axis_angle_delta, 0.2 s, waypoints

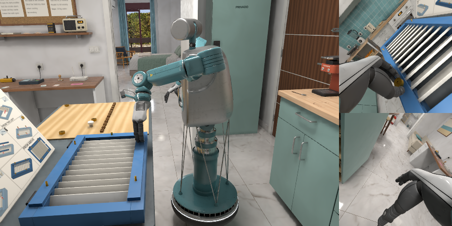R 262 -394 795, -8 0 -100, 100 0 -8, 96, tips 15 -12 123, 21 106 124, 4 106 125. L 262 623 948, 0 0 -100, 18 -98 0, 23, tips 15 -26 124, 21 -63 126, 4 -63 125. Base. Camera 20 1445 1340, 14 -93 -33, -99 -14 -2

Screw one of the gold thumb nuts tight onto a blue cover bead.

right position: 0.0 0.0 0.0; rotation: -0.11 -0.99 -0.03 0.4
left position: -0.1 -0.1 0.0; rotation: 0.00 0.01 -1.00 42.4; gripper: 2.2; thumb: 0.0 0.1 0.0; index: 0.0 0.1 -0.1; middle: 0.0 0.4 0.0
base: 0.0 0.1 0.0
